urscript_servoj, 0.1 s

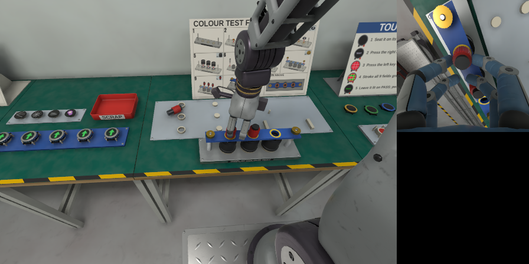R joints -7 11 137 -1 32 31, 642 41 122, 0 -1 -100, 92 -40 0, 27, tips 18 -22 147, 18 21 147, -18 13 144, -18 -13 144. Torso joints 384. Base. Head -4 51. Camera 297 185 546, 63 -4 -78, -7 -100 0
servoj([-0.1196, 0.1858, 2.3907, -0.0108, 0.5654, 0.5415])
rq_move(201)
set_thumb([0.018, -0.022, 0.147])
set_index([0.018, 0.021, 0.147])
set_middle([-0.018, 0.013, 0.144])
set_ring([-0.018, -0.013, 0.144])
set_torso([0.384])
set_base([0.000, 0.000, 0.0000])
set_head([-0.0662, 0.8873])

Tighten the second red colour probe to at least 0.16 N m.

servoj([-0.1365, 0.1777, 2.4024, -0.0089, 0.5645, 1.0366])
rq_move(232)
set_thumb([0.018, -0.013, 0.145])
set_index([0.018, 0.013, 0.144])
set_base([0.000, 0.000, -0.0003])
